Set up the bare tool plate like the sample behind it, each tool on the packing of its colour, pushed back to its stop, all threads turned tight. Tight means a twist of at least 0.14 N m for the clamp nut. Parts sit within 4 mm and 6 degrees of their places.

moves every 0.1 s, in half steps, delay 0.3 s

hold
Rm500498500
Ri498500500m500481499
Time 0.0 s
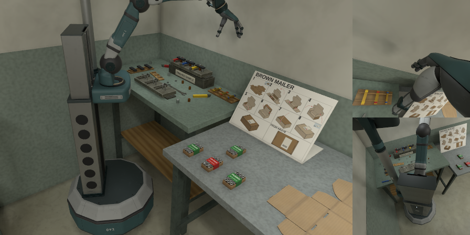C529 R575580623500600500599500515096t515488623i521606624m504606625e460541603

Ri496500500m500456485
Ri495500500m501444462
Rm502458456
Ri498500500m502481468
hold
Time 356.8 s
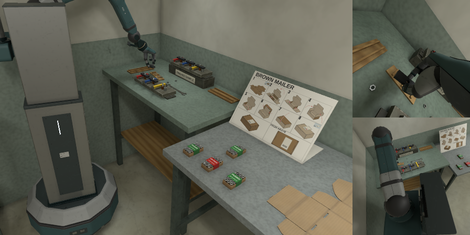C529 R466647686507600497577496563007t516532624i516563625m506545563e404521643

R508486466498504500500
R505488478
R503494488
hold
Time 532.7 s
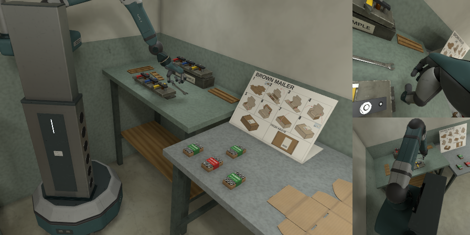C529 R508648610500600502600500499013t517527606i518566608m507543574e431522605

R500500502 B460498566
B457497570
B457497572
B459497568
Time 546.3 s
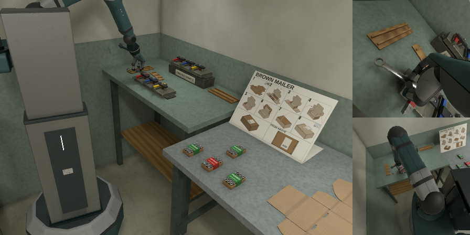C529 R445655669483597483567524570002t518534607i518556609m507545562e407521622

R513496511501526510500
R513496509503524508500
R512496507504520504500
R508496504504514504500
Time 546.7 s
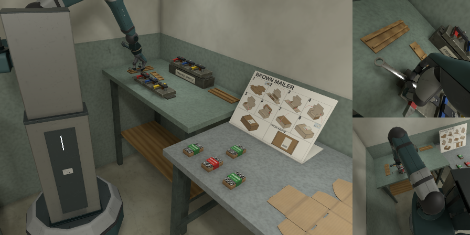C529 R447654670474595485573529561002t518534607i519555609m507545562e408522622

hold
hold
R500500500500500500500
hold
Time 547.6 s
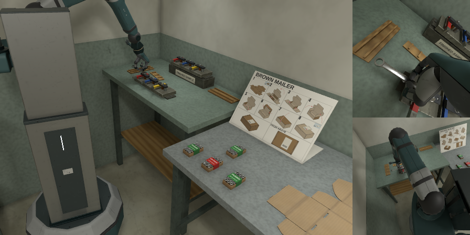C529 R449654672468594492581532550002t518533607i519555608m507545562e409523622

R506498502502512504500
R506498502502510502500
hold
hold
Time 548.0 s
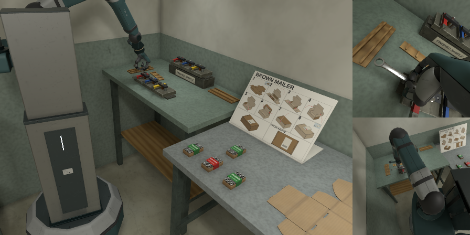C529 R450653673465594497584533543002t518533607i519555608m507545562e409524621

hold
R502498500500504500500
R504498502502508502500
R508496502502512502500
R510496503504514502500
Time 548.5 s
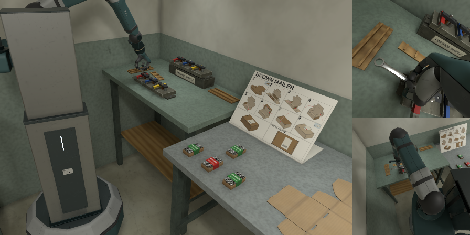C529 R450653673464593499585533541002t518533608i519555608m507545562e409524621

R508496502504512502500
R506498502502510502500
hold
hold
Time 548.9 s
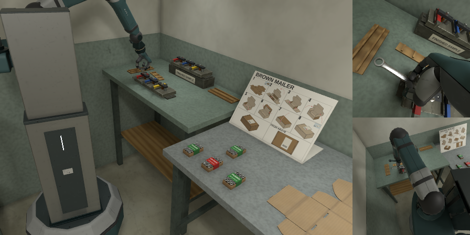C529 R452652674463593503588534535002t518533608i519555608m507545562e410524621

hold
R502498500502504500500
R506498500502508502500
R508496501502512502500
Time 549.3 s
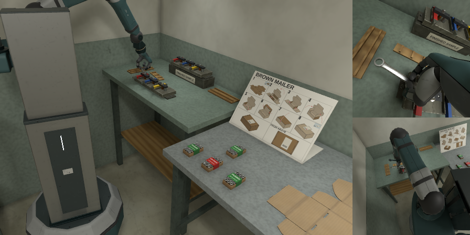C529 R452652674462592506589534531002t518533608i519555608m507545562e410524621

R510496501504514502500
R508496501504512502500
R506498500502510502500
R504498500
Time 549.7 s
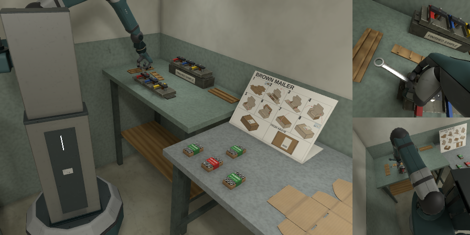C529 R453652675462592510590535526002t518533608i519555608m507545562e410524621

hold
hold
R504498500502504500500
R506498500504508500500t500510493i501496498
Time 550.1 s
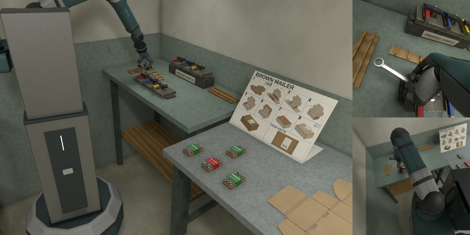C529 R454652675461591513591536521002t518533608i519555608m507545562e410524620

R508496501504512502500
R510496501504514502500
R510496499504512502500
R508496499504510502500
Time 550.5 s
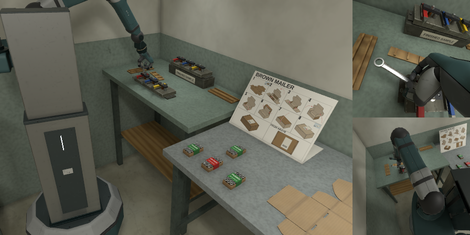C529 R455651675462591516592535518002t518533608i519555608m507545562e411524620

hold
hold
R502498500500500500500
hold
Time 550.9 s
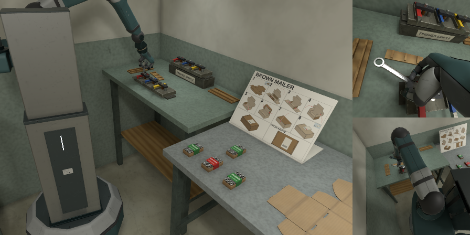C529 R456651675462590522592536512002t518533608i519555608m507545562e411524620

hold
R502498498502504500500
R504498498502508502500
R508496499504512502500
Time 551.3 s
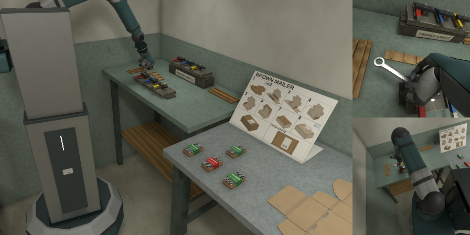C529 R456651675462590522592536511002t518533608i519555608m507545562e411524620

R510496499506514502500
R508496499504512502500
R506496498504508502500
R506496498502506500500
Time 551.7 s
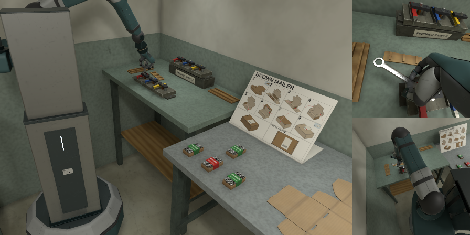C529 R457650675463589526593537506002t518533608i519555608m507545562e411524619

hold
hold
hold
R498500500498492500500
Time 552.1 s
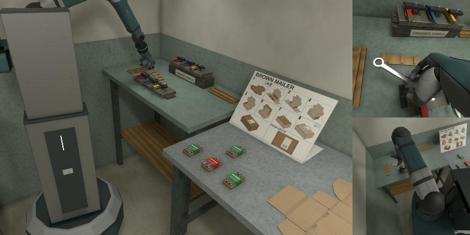C529 R458650675464588530593538502002t518533608i519555608m507545562e411523619

R492502501494484498500
R490502501494482498500
R490502499494486498500
hold
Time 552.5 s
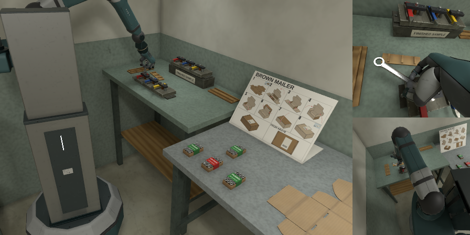C529 R458650675463589528593537505002t518533607i519555608m507545562e411524619

hold
R500500502500498500500
hold
hold
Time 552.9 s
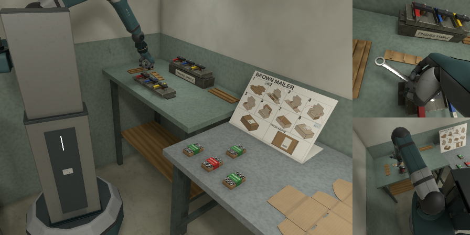C529 R456651675462590522592536511001t518534607i519556608m507545562e411524619

R498500500
hold
hold
hold
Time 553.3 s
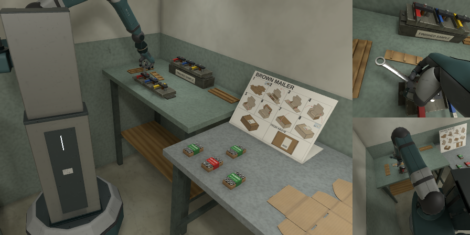C529 R456651675462590522592536511001t517534607i519556608m507545562e411524620

hold
R502500502
R500498504
R496498504
R494500504
R498500506500498500500
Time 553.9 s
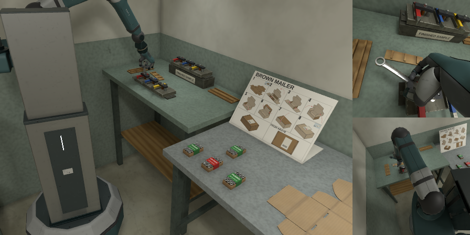C529 R456651675462590522592536511001t517534607i519556608m507545562e411524620

R499498508
R497498510500498500500
R493498510500498500500
R493494510500498500500
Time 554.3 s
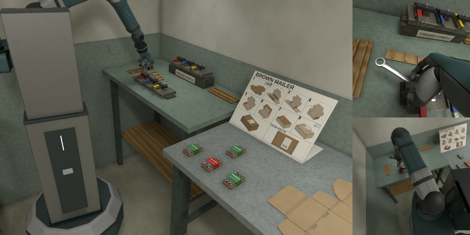C529 R456651676462590522592536512001t517534607i519556608m507545562e411524620

R495488510500498500500
R498482508
R498484504
hold
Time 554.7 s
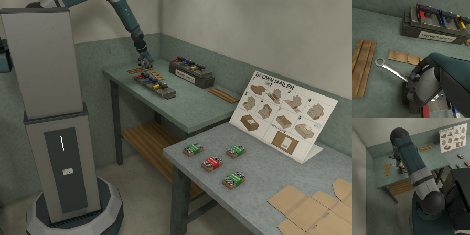C529 R455650678461590521592537513001t517534607i519556609m507545562e410524621

hold
Rt503508495i501492496
hold
R500492500
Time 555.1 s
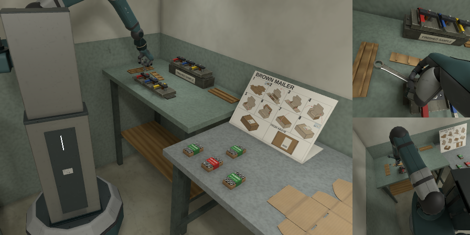C529 R454647679461590521592536514001t516535606i519557610m507545562e409522621

R500482500
R496470502500498500500
R488456505498496500500t501504498i501494496m500500501
R481450509498494500500t500502500m500499502
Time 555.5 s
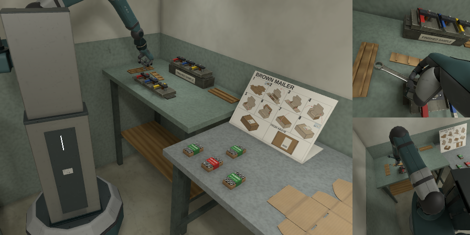C529 R454646679461590521592537514001t518535605i518558610m507545562e409522621

R479454509498494502500m500499503
R481464509498494502500m500499504
R486474507498494502500
R492484505
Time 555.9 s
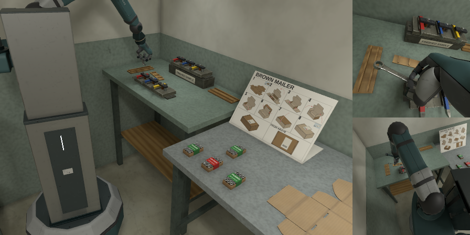C529 R451638680461590519592537516001t518535605i518557610m507545564e406516619

hold
hold
hold
B500500497
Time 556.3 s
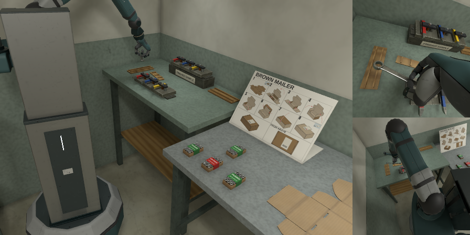C529 R449633681459590517591538518000t518535605i518557610m507544567e403512619

B500500489
B500500476
B500500463
R502500498 B500500452
B500500443
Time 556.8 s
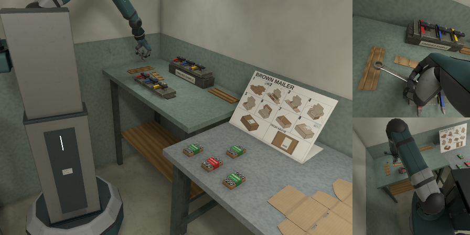C529 R452633679460590517591538517000t518535605i518557610m507544567e404512618

B500500435
B500500429
R500498498 B500500425
B500500422
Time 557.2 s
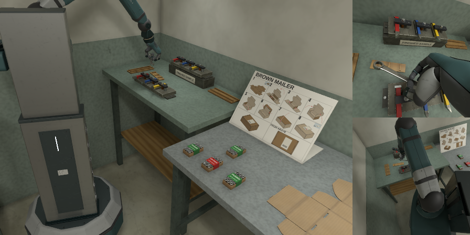C529 R470633664463590523593538503000t518535605i518557610m507544567e413512611

Rt500502500i501494495m500500501 B499500421
R500500500 B499500424
B500500427
B500500433
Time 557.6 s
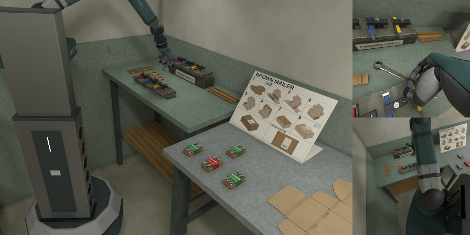C529 R493633636469590531591538482001t518535605i518557610m507544567e425512598

B500500441
Rt500505498i501495498 B500500451
Rt500506497i501495498m500500499 B500500462
R500500502500500500500 B500500473
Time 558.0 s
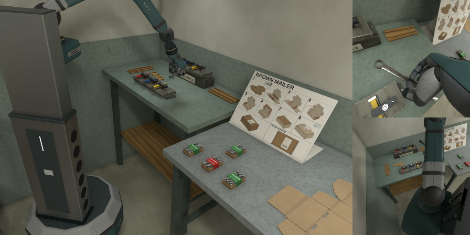C529 R508633607476590537585538463001t518533607i519556607m507544568e434512583

Rt500507496i501494497m500501498 B500500486
R498498502 B503500495
R498498502t501509495i502493496m500500497 B511500497
B523500494
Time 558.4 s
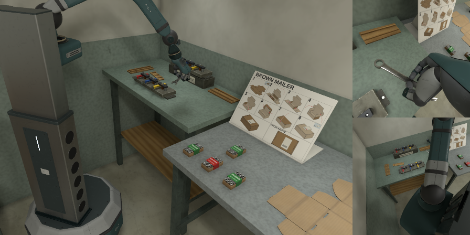C529 R513633591480590539581538454001t518533607i519555608m507544567e437512574

R502502504m500500498 B536500489
B547499486
B554499483
B560499482
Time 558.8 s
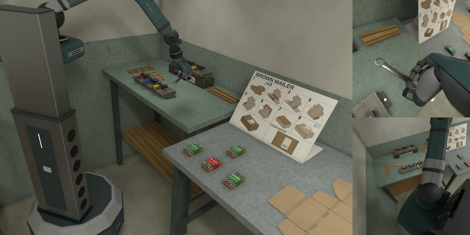C529 R515633595481590540580538453001t518533607i520555607m507544564e439512577

B565499481
B566499480
R502500500i499494498m500501499 B564499480
B561499481
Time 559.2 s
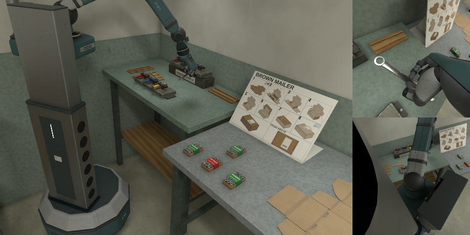C529 R524633610483590540577538449001t518533607i521554607m507545564e447512595

B555499483
B546499486
R498498500 B536499490
B524500494
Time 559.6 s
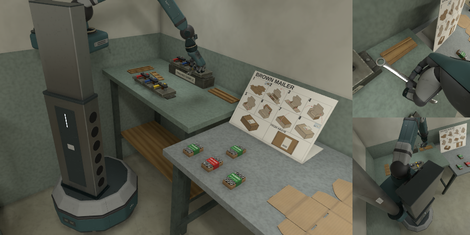C529 R537633626485590541574538445002t518533608i519554607m507545563e458512616

R498498498 B512500498
hold
hold
hold
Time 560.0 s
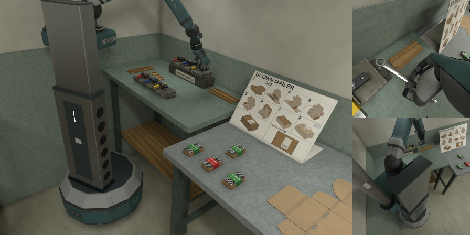C529 R543633635486590542573538443002t518533608i519554607m507545563e465512628

hold
R494494502
R484488501
R462496506500498500500
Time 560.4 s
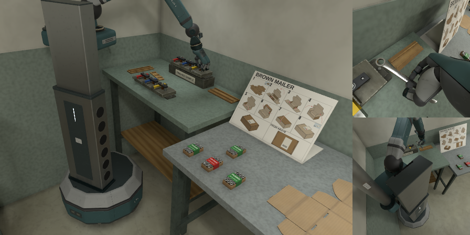C529 R543633634486590542573538443002t518533608i519554607m507545563e466512628

R439512510
R421526515500496502500i501495499
R409532516500496502500
R405534516500496502500t502510494
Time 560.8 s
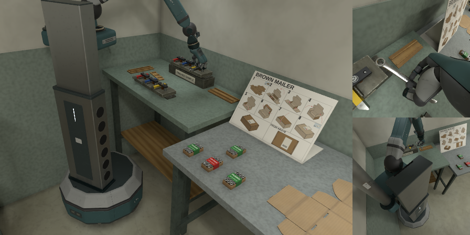C529 R537632635486590542573538443002t518533608i519554607m507545563e464509629

R405536516500494502500
R413532515500494502500
R421528513500496502500
R435524512500496502500
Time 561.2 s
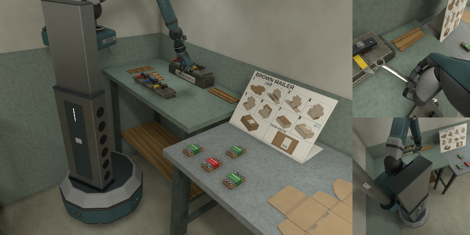C529 R518639638484590541575538445002t518533608i519555608m507545563e461504630

R449520509500496502500
R464514506
R478508505
R490502503
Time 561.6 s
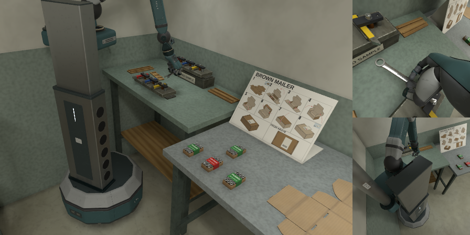C529 R502645641482590540576538448002t518533608i519555608m507545563e460503632

R496500502
hold
hold
R500502500498492500500
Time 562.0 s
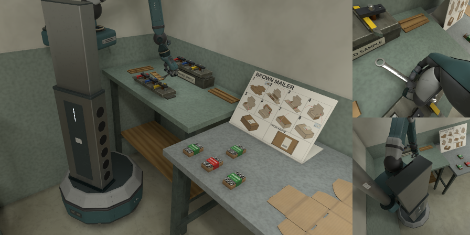C529 R498647641481590540576539448002t518533608i519555608m507545563e460504632

R498506498496486500500
R498512498496486500500
R498518498496486498500
R500522498
R500522498
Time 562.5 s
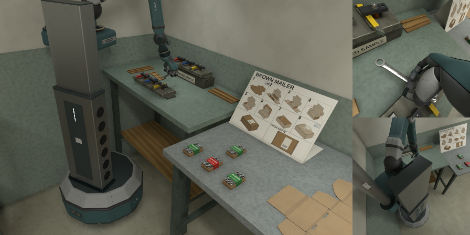C529 R497647641479590537579538452002t518533608i519555608m507545563e461504632

R500516500500500500500
R500510500
R500504496
R500502494
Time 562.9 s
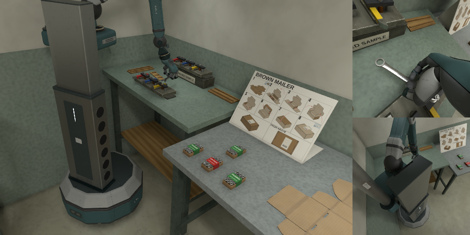C529 R497652641478591534582536456002t518533608i519555608m507545563e463508632

hold
R498500498
R496498500t501511493i500495498
R496498500
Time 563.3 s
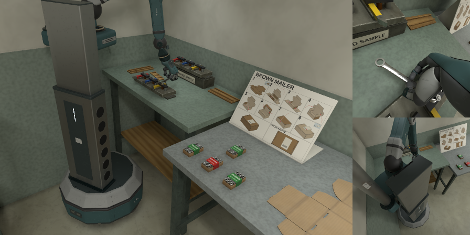C529 R497653640478591534582536456002t518533608i519555608m507545563e464509632

R498500498
R502500496
R504500496
R504500496500500500500
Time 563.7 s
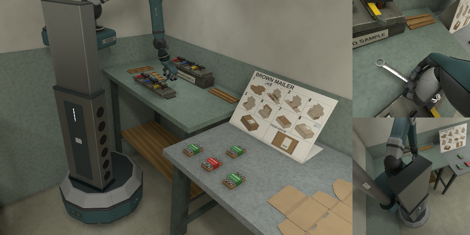C529 R497653640478591534582536456002t518533608i519555608m507545563e464509632

R500500498
R496498500
hold
R496500500
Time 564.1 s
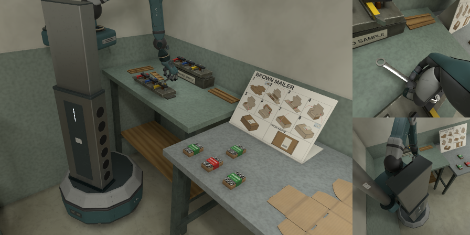C529 R497653639478591534582536455002t518533608i519555608m507545563e464509631

R498500498
R500500494
R502500494
R500500494
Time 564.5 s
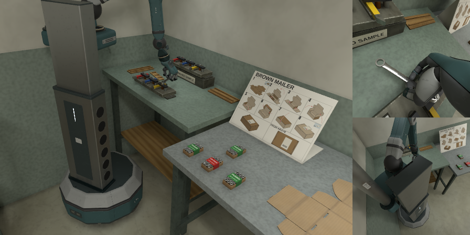C529 R497653639478592534582536455002t518534607i519555608m507545563e464509631

R498500494
R496502494500500500500
R496502494
R498502494
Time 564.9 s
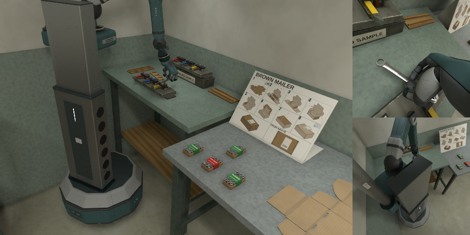C529 R497653638478592534582536455002t518534608i519555608m507545563e464509630

R498500496500498502500
hold
R500500500500500500500
hold
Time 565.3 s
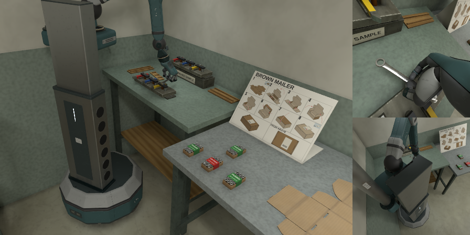C529 R496654637478592533582536455002t518534607i519555608m507545563e464510630

hold
R502498498502504496500
R506498496503510490500
R508496493507520490500
R513494489509528491500
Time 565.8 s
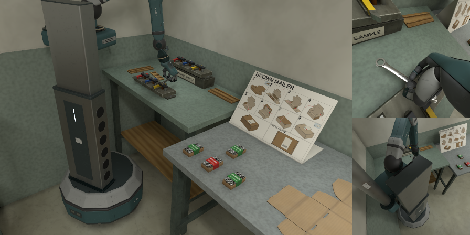C529 R496654637477592533582536455002t518534608i519555608m507545563e464510629

R515494487510532493500
R513492485512532493500
R511492485512532493500
R511492487510530493500
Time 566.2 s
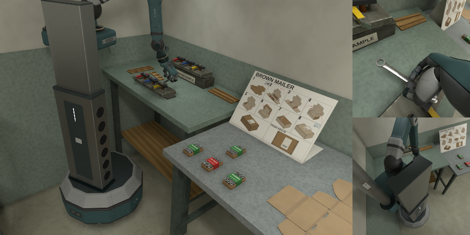C529 R499653635488591539577533446002t518533608i519555608m507545563e464510628

R509494489508522495500
R507494490506514496500
R502496494502508498500
R502498498
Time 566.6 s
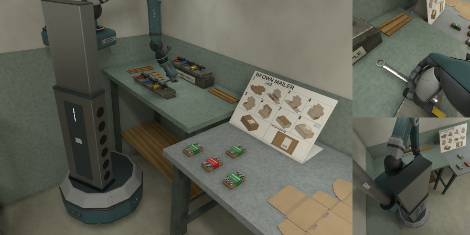C529 R501652633503588548564535432002t518534607i519555608m507545563e464510626

R500500500500500500500
hold
hold
R502498498502504498500
